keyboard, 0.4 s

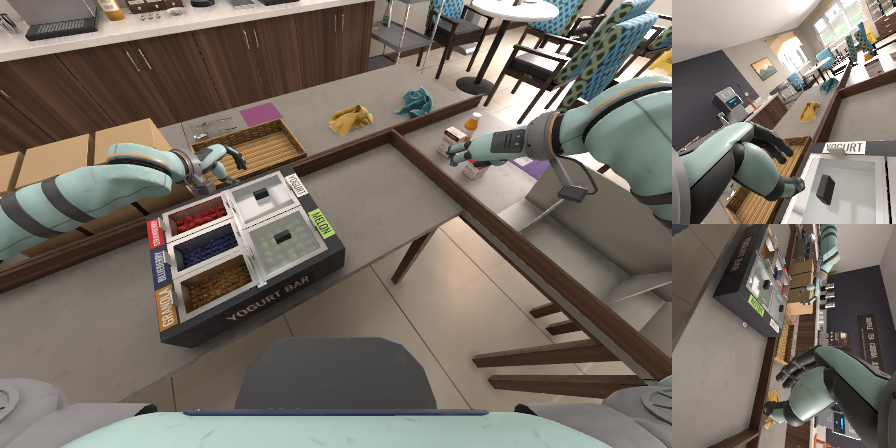R 258 298 347, 12 82 56, -98 0 21, 28, tips 13 19 104, 18 60 105, 3 60 106. L -232 374 396, 25 93 27, -15 31 -94, 27, tips 12 -19 105, 20 -59 105, 6 -59 105. Base. Head 0 50. Camera 607, 0 83 56, 100 0 0

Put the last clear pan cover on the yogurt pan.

L> a5 r15 s9 i4 e12 j9
